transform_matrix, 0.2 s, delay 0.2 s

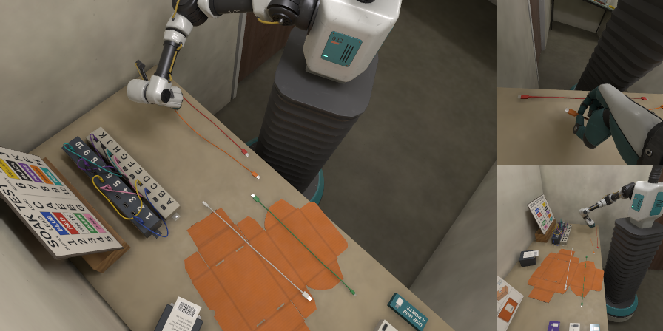R 154 -517 881, -19 -21 -96, -61 79 -6, 0, tips 18 38 106, 19 53 108, 7 44 67, -10 42 60, -21 40 53. Base. Camera 827 -108 2041, -41 -3 -91, -31 94 11
matrix: -0.770 -0.611 -0.186 0.154 -0.575 0.790 -0.213 -0.517 0.277 -0.057 -0.959 0.881; gripper: 0.000; thumb: 0.018 0.038 0.106; index: 0.019 0.053 0.108; middle: 0.007 0.044 0.067; ring: -0.010 0.042 0.060; little: -0.021 0.040 0.053
base: 0.000 0.000 0.000

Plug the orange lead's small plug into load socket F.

matrix: -0.892 -0.452 0.003 0.242 -0.442 0.870 -0.219 -0.558 0.096 -0.196 -0.976 0.906; thumb: 0.018 0.041 0.105; index: 0.020 0.049 0.106; middle: 0.007 0.044 0.066; ring: -0.010 0.042 0.059
